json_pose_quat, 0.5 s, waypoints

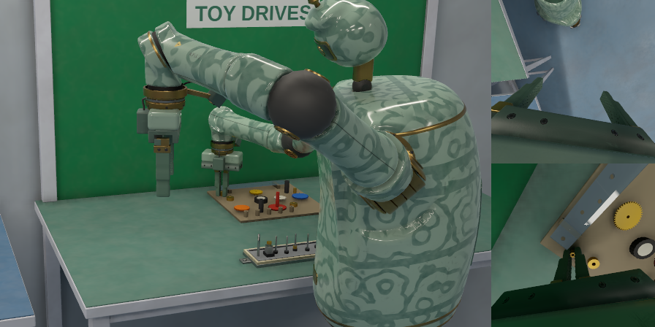R 338 -732 820, -1 0 -100, -96 27 1, 8. L 444 242 1157, 0 0 -100, 0 100 0, 110. Base. Camera 367 1528 1550, -4 -96 -27, -100 3 3
{"right": {"position": [0.338, -0.732, 0.820], "rotation": [0.004, 0.604, -0.797, -0.001], "gripper": 0.008}, "left": {"position": [0.444, 0.242, 1.157], "rotation": [0.002, 0.001, -1.000, 0.000], "gripper": 0.110}, "base": [0.000, 0.000, 0.000]}

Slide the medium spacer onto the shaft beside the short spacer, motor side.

{"right": {"position": [0.338, -0.732, 0.862], "rotation": [0.004, 0.604, -0.797, -0.002], "gripper": 0.000}, "left": {"position": [0.443, 0.242, 1.159]}}
